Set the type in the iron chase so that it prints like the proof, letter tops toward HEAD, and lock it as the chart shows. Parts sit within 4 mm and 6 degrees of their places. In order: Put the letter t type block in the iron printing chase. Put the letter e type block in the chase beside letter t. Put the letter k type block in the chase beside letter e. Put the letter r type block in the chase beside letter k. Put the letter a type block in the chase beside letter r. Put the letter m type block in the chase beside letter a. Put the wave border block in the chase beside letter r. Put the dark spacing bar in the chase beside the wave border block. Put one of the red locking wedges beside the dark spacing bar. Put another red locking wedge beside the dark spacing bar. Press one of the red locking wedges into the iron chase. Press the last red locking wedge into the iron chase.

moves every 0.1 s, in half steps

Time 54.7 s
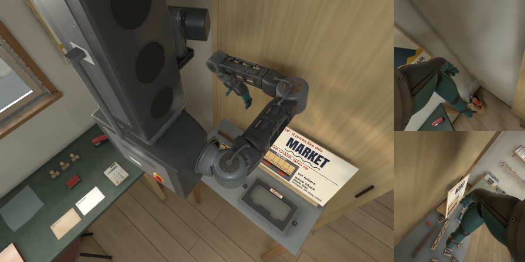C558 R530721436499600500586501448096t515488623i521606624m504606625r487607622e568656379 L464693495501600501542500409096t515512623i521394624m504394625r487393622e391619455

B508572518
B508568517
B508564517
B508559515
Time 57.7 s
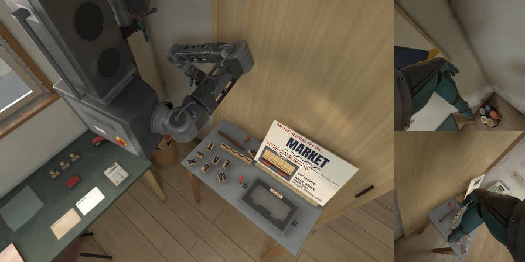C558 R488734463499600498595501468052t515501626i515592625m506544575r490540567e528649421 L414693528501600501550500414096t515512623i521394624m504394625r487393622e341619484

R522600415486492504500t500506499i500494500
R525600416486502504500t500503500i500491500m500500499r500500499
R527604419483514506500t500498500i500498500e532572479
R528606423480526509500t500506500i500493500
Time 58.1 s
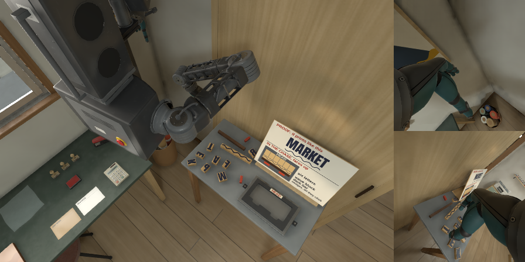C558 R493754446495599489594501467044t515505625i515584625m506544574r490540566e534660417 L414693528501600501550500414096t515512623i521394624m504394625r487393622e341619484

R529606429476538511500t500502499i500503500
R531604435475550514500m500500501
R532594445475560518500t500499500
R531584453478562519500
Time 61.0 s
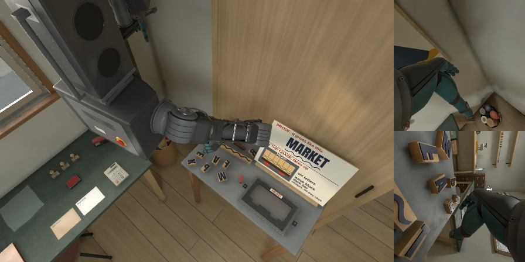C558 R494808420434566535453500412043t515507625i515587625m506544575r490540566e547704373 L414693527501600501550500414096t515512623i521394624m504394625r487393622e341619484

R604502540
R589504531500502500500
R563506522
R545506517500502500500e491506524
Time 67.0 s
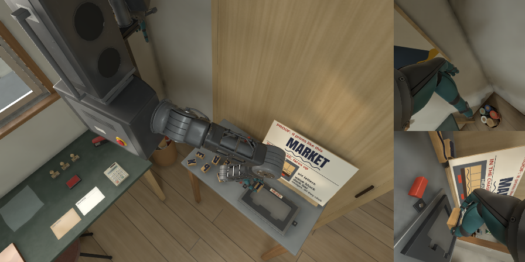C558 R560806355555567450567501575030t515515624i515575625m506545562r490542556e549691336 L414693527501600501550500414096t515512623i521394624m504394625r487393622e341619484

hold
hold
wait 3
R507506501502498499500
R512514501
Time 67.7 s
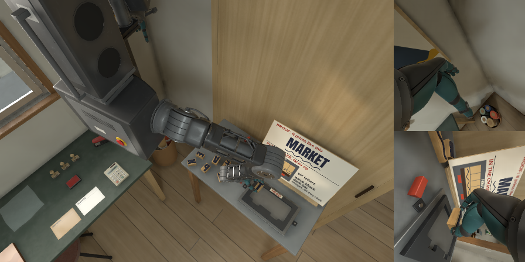C558 R561807355556567451566500575030t515515624i515575625m506545562r490542556e549691336 L414693528501600501550500414096t515512623i521394624m504394625r487393622e341619484

R509528500503498501500
R503536501
R498536501
R500528504
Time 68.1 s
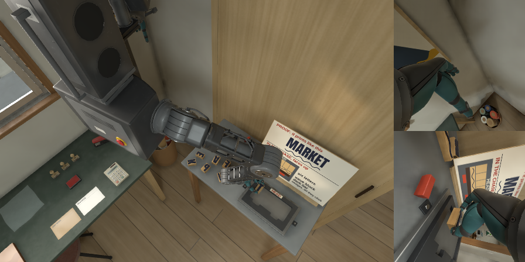C558 R562813355556568452566500575030t515515624i515575625m506545562r490542556e548696339 L414693528501600501550500414096t515512623i521394624m504394625r487393622e341619484

R499520507
R498512510
R499506507
Rt501514498i501486497r500501500
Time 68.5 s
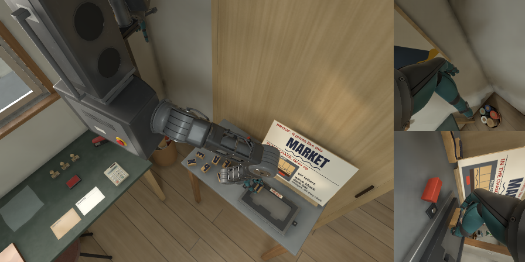C558 R561816357556568452566500575030t515515624i515575625m506545562r490542556e548699341 L414693528501600501550500414096t515512623i521394624m504394625r487393622e341619484

Rt500505500i500495500
R498502501t500499500i500501500r500499500
Rt500497500i500503500r500499500
Rt500495500i500505500
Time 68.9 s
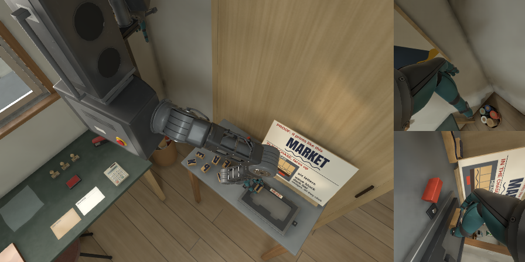C558 R561816357556568452566500575033t515513624i515577625m506545562r490542556e548699341 L414693528501600501550500414096t515512623i521394624m504394625r487393622e341619484

R501500502t500495500i500507500m500499505r500499504
Rt500498500i500507500m500499506r500499505
Ri501506500m500500507r500500507
Rt500501500i500501500m500500506r500499506
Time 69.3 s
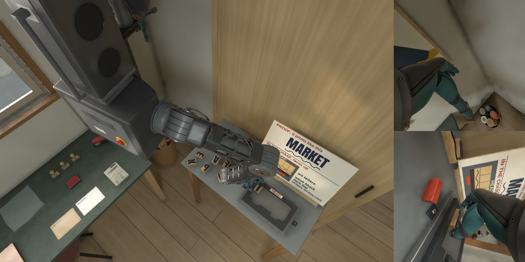C558 R561816357556568452566500575040t515509624i515585625m506544568r490541561e548699341 L414693528501600501550500414096t515512623i521394624m504394625r487393622e341619484

Ri500499500m500500505
Ri500498500
Rm500500502r500500501
hold
R500496500
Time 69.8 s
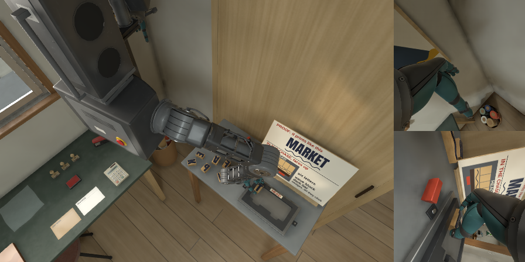C558 R561816357556568452566500575039t515510625i515584625m506544574r490540566e548699341 L414693528501600501550500414096t515512623i521394624m504394625r487393622e341619484

R500482500
R496466502500498500500t500497500i500503500
R481456511503486505500
R457456526509470514500t500498500i500502500
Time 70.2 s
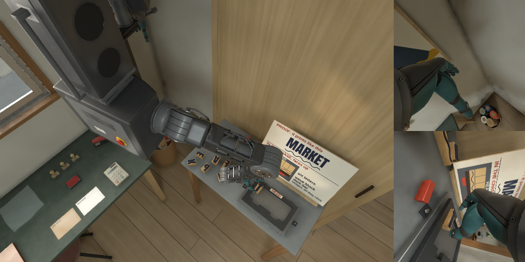C558 R560811358556569454563500578042t515508625i515586625m506544574r490540566e549694338 L414693528501600501550500414096t515512623i521394624m504394625r487393622e341619484

R433462540511452519500
R414468553511440524500
R403476558509434524500
R400480560506432522500
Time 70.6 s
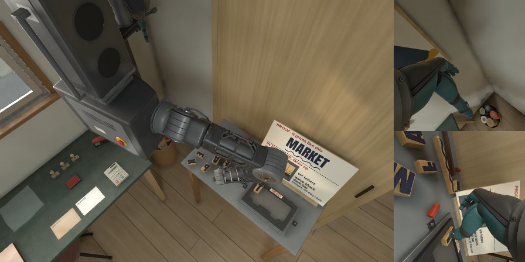C558 R544804369557580482529501596043t515507625i515586625m506544574r490540566e549685330 L414693527501600501550500414096t515512623i521394624m504394625r487393622e341619484

R394488558502430519500
R391492559500430515500
R386496559500430509500
R382498559501428502500
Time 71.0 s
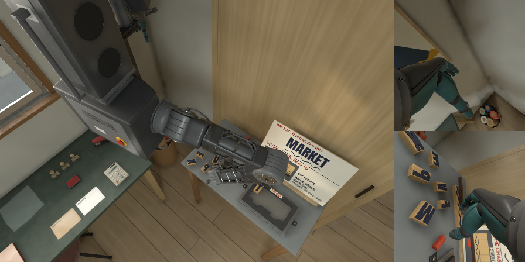C558 R522802382551586509481502598043t515507625i515586625m506544574r490540566e549685329 L414693527501600501550500414096t515512623i521394624m504394625r487393622e341619484

R379504558503428497500
R380508556507430490500
R381516553510432484500
R385520547517436479500e482572537
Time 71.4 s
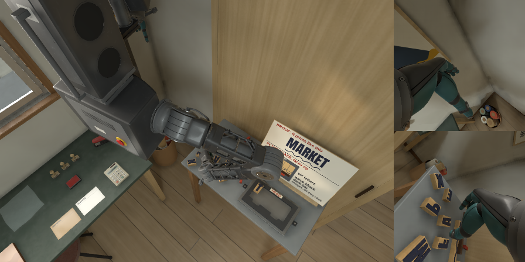C558 R497803394546581536436501577043t515507625i515586625m506544574r490540566e548695337 L414693528501600501550500414096t515512623i521394624m504394625r487393622e341619484

R399524540520446482500
R421526530519458484500
R452526529516472488500
R473526522512482492500
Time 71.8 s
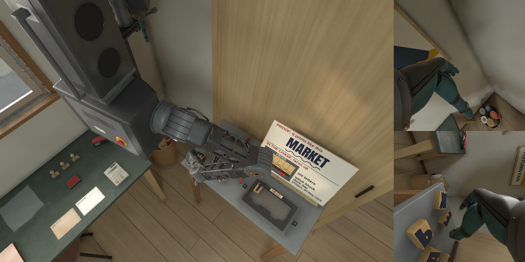C558 R480808402539569560416501554043t515507625i515586625m506544574r490540566e544708344 L414693528501600501550500414096t515512623i521394624m504394625r487393622e341618484

R490516511
R497506503
hold
hold
hold
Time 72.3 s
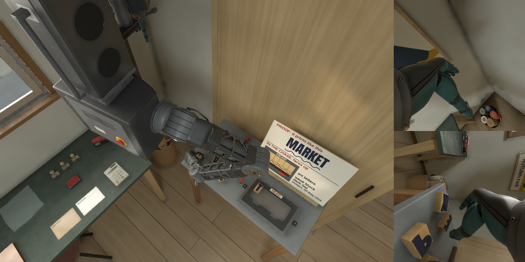C558 R478810403538567563414501551043t515507625i515586625m506544574r490540566e542710345 L414693528501600501550500414096t515512623i521394624m504394625r487393622e341618484

hold
hold
R508518512
R516536521
R518542529501500502500
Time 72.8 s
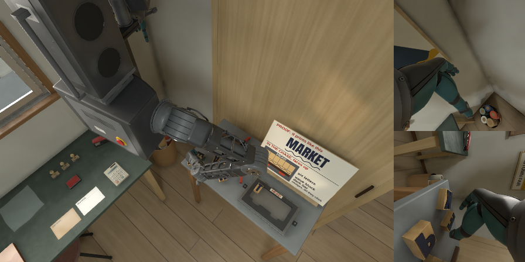C558 R480814406538567564414500551043t515507625i515586625m506544574r490540566e542711347 L414693528501600501550500414096t515512623i521394624m504394625r487393622e341618484

R515538524t500505500i500494500
R513528518t500511500i500488500
R508520512t500511500i500488500
R504510505t500510500i500495500
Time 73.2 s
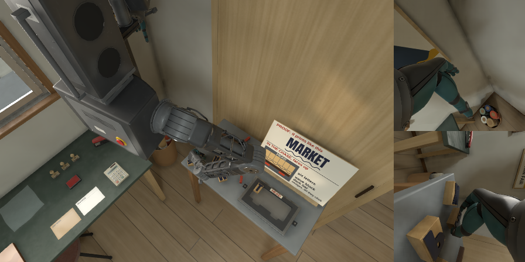C558 R482820410538567564414500551031t515515625i515577626m506544574r490540566e540714350 L414693528501600501550500414096t515512623i521394624m504394625r487393622e341618484

Rt500500499i500496500
Rt501506499i501490498m500500498r500500498
Rt502513498i502482497m500500497r500500497
Rt502516498i502483497m500500497
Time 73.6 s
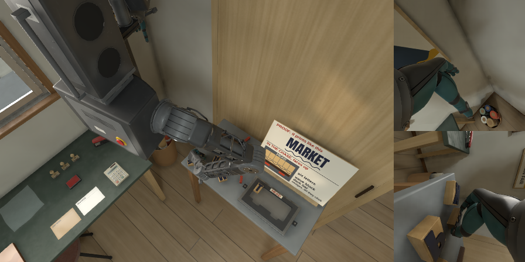C558 R482820410538567564414500551030t515514624i515575625m506544572r490540563e540715350 L414693528501600501550500414096t515512623i521394624m504394625r487393622e341618484

Rt502519497i502482497m500500497r500500497
Rm500500497r500500497
Rm500500497
Rm500500497r500500497
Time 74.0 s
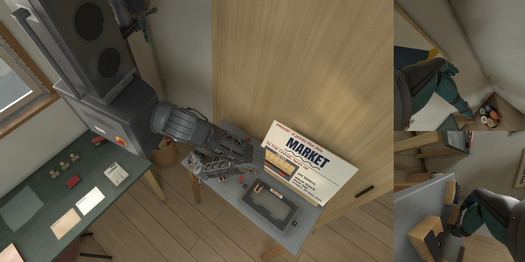C558 R482820410538568564414500551030t515515624i515575625m506544568r490540560e540715350 L414693528501600501550500414096t515512623i521394624m504394625r487393622e341618484

hold
R500498500m500500497r500501497
R500484500e509490500
R504466498500502500500i502482496m500500497e516478492
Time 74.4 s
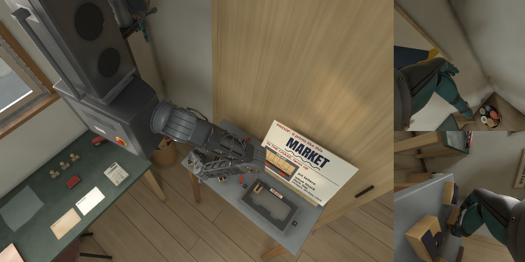C558 R482818409537568563414500551030t515515624i515575626m506544565r490541557e541714350 L414693528501600501550500414096t515512623i521394624m504394625r487393622e341619484

R522452485500512500500m500501498r499501499e519466474
R545448468500526500500e517460457
R570454448500544500500e512458446
R591462434502558499500r500501499e507462444
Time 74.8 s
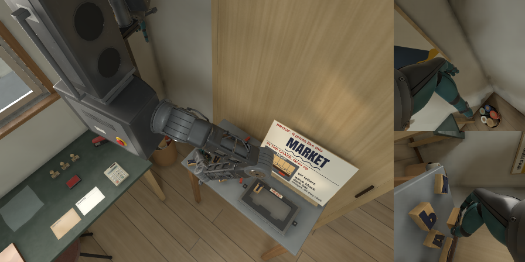C558 R494808402551568553428500569030t515515624i515575625m506545563r489542556e544706343 L414693528501600501550500413096t515512623i521394624m504394625r487393622e341619484

R602472426502566499500e503464450
R606478424502566499500e502468457
R607482426502568499500e502470466
R609486425501568497500
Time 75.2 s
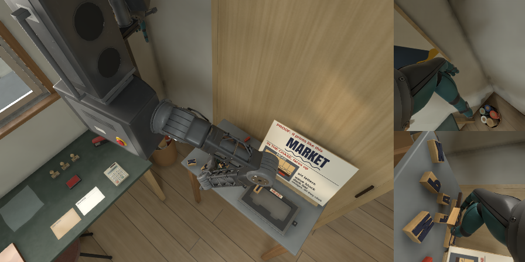C558 R516804386569568524467500595030t515515624i515575625m506545563r490543555e545699333 L414693527501600501550500414096t515512623i521394624m504394625r487393622e341619484

R611490426499568498500
R613494426500568500500
R614496427502570499500
R614498427501570497500
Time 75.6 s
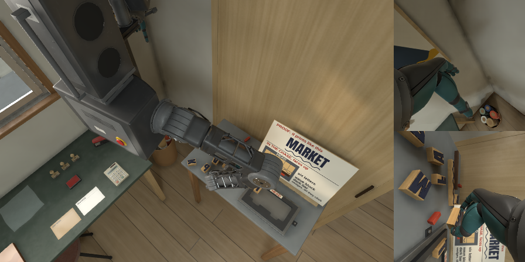C558 R540802369573568489515500599030t515515624i515575625m506545563r490543555e546693329 L414693527501600501550500414096t515512623i521394624m504394625r487393622e341619484

R614504427499568498500
R612508428500566500500
R599512439500558500500
R580516450500548500500
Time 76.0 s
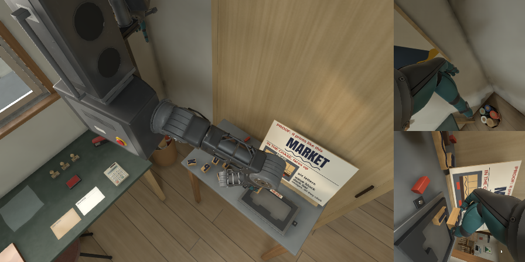C558 R561804354562567459555500583030t515515624i515575625m506545563r490543555e547688327 L414693527501600501550500414096t515512623i521394624m504394625r487393622e341619484

R557522465500534500500e504508514
R536524479500522500500
R516518492
hold
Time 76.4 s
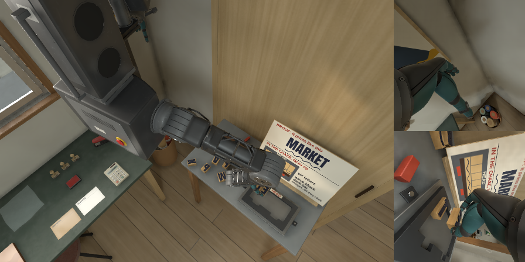C558 R567808350556567451566500575030t515515624i515575625m506545563r490543555e547690329 L414693528501600501550500414096t515512623i521394624m504394625r487393622e341619484

R500500500500500500500
hold
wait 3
R498518501
R498534501
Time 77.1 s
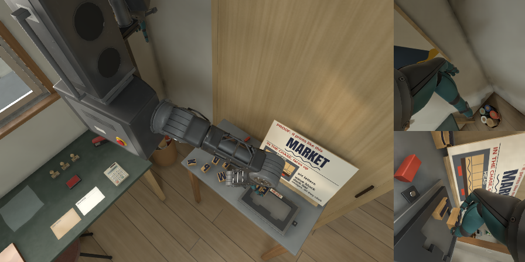C558 R567810350556567451566500575030t515515624i515575625m506545563r490543555e547691330 L414693527501600501550500414096t515512623i521394624m504394625r487393622e341619484

R497538503
R500528504
R499518507
R497512508
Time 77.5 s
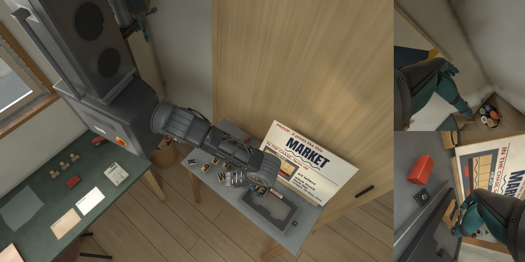C558 R567815351556567451566500575030t515515624i515575625m506545563r490543555e546696332 L414693528501600501550500414096t515512623i521394624m504394625r487393622e341619484

R497508508
Rt500514498i501487497
R499502503t500505500i500495500
Rt500499500i500501500
Rt501497500i501503500
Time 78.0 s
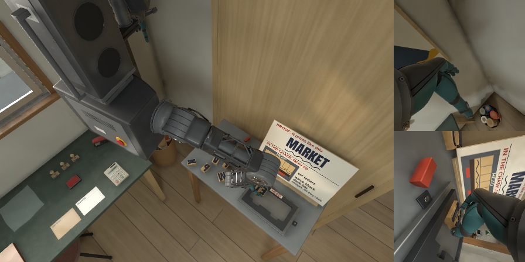C558 R567816352556567451566500575032t515514624i515576626m506545563r490543555e545698333 L414693527501600501550500414096t515512623i521394624m504394625r487393622e341619484

Rt501495500i501505500
Rt500495500i500507500m500499505r500498504
Rt500498500m500498507r500499505
Rm500498507r500500507
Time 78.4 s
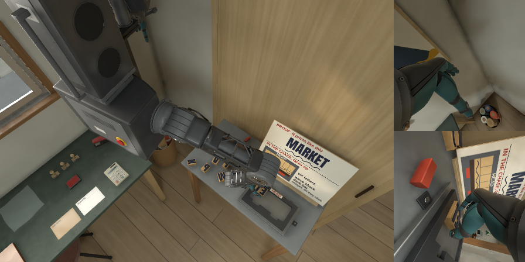C558 R567816352556567451566500575040t515509624i515583626m506543567r490541559e545698333 L414693528501600501550500414096t515512623i521394624m504394625r487393622e341619484

Rt500501500m500500506r500499506
Rt500501500i500499500
Rm500501503r500499503
hold
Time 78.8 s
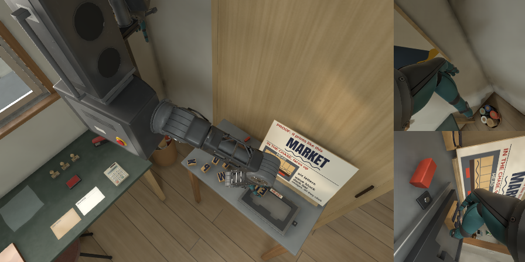C558 R567816352556567451566500575038t515510624i515583626m506544574r490540565e545698333 L414693528501600501550500414096t515512623i521394624m504394625r487393622e341619484

hold
R500482500
R496466502500496500500t500497500i500503500
R479458507500484500500
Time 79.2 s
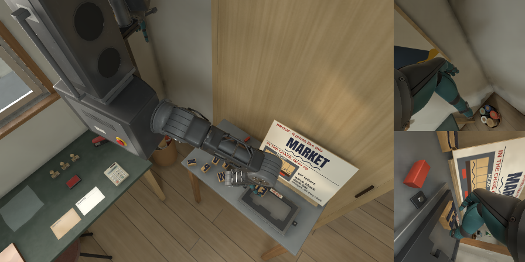C558 R566812353557567452564500576040t515509624i515584626m506544574r490540566e546695331 L414693528501600501550500414096t515512623i521394624m504394625r487393622e341619484

R453462513500468500500
R429470518500452500500
R415478522499440498500
R410486524499434498500
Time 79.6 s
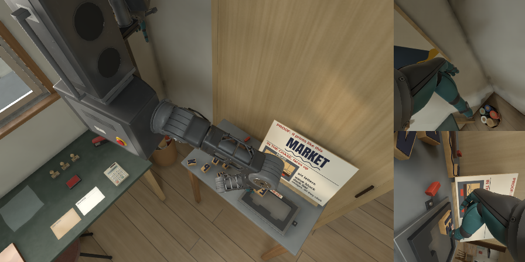C558 R552806357570567475534500594043t515507624i515586626m506544574r490540566e546691328 L414693528501600501550500414096t515512623i521394624m504394625r487393622e341619484

R408490525500434500500
R411492526498434501500e499500498
R411494526500434500500
R413496527500432500500
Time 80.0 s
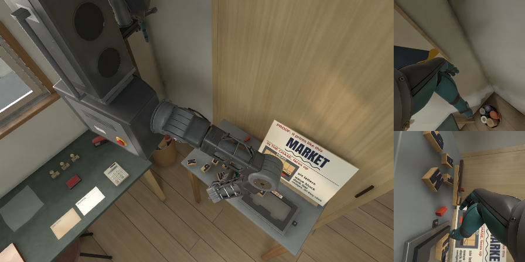C558 R534804364574567509488500599043t515507624i515586626m506544574r490540566e545691327 L414693528501600501550500414096t515512623i521394624m504394625r487393622e341619484

R412498525500432500500
R415498526500434500500
R416500528500434500500
R418502527498432501500
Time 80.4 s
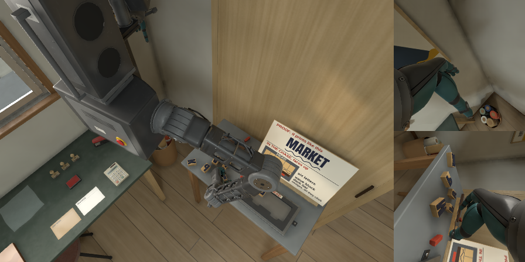C558 R515803370562567541444500583043t515507624i515586626m506544574r490540566e545691326 L414693528501600501550500414096t515512623i521394624m504394625r487393622e341619484

R419502529498432501500
R419504531500432500500
R418506532501434502500e508504518
R419508535499434503500e507506519
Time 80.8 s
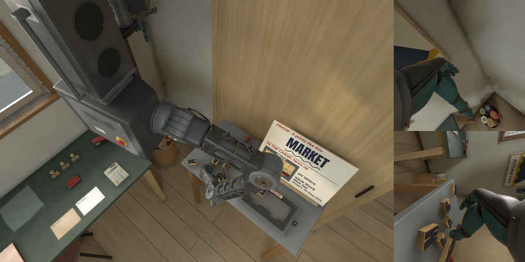C558 R497804377536567565413500549043t515507624i515586626m506544574r490540566e546691328 L414693527501600501550500414096t515512623i521394624m504394625r487393622e341619484

R420508537498432501500e507506519
R419510540498432501500
R420514541500434500500
R431516541500442500500
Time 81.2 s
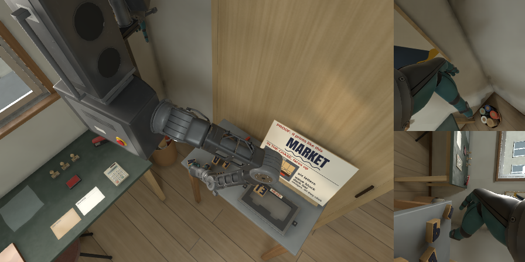C558 R479806385503567575400500504043t515507624i515586626m506544574r490540566e547694334 L414693528501600501550500414096t515512623i521394624m504394625r487393622e341619484

R444518537498452501500
R461520531498468501500
R474518525498480501500
R486512513500490500500
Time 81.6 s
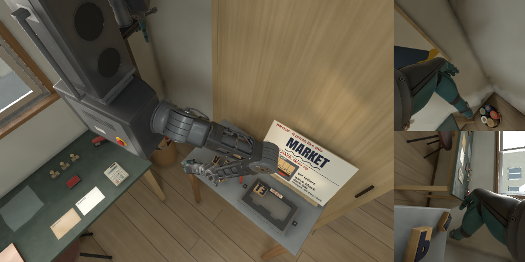C558 R471809390487567573401500483043t515507624i515586626m506544574r490540566e548699344 L414693528501600501550500414096t515512623i521394624m504394625r487393622e341619484

R496504506500496500500
hold
hold
hold
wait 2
